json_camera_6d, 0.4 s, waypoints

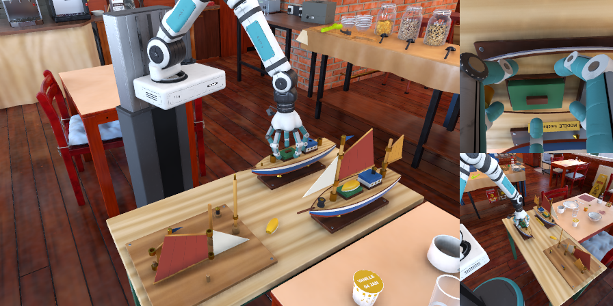R 206 -12 1205, 11 89 44, 90 10 -42, 81, tips 0 -46 146, 44 -14 146, 30 43 147, -27 37 147, -50 -15 147. Base. Camera 713, -2 -86 -51
{"arm": {"position": [0.206, -0.012, 1.205], "rotation": [0.421, -0.443, 0.791, 0.901, 0.102, -0.422], "gripper": 0.081, "thumb": [0.000, -0.046, 0.146], "index": [0.044, -0.014, 0.146], "middle": [0.030, 0.043, 0.147], "ring": [-0.027, 0.037, 0.147], "little": [-0.050, -0.015, 0.147]}, "base": [0.000, 0.000, 0.000]}

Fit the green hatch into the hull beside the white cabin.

{"arm": {"position": [0.206, -0.032, 1.194], "rotation": [0.424, -0.441, 0.791, 0.900, 0.108, -0.422], "gripper": 0.088, "thumb": [0.000, -0.046, 0.147], "index": [0.044, -0.014, 0.146], "middle": [0.038, 0.050, 0.147], "ring": [-0.027, 0.038, 0.147], "little": [-0.055, -0.022, 0.147]}, "base": [0.000, 0.000, 0.000]}
